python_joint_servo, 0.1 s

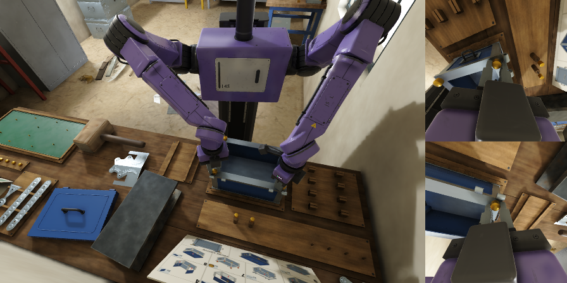R joints 134 19 43 110 -36 -64 60, 444 -85 137, 0 0 -100, 31 -95 0, 20. L joints 143 9 22 105 -14 -54 97, 488 148 137, 0 0 -100, 76 -66 0, 19. Torso joints 718. Base. Camera 815 -25 765, -62 -10 -78, -10 99 -4
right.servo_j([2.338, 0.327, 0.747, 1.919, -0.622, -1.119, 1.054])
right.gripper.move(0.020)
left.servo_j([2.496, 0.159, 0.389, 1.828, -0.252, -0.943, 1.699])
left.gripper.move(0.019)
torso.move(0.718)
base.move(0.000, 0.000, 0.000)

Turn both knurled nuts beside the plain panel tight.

right.servo_j([2.396, 0.251, 0.684, 1.917, -0.540, -1.044, 1.324])
right.gripper.move(0.000)
left.servo_j([2.467, 0.246, 0.445, 1.840, -0.363, -0.983, 1.440])
left.gripper.move(0.000)
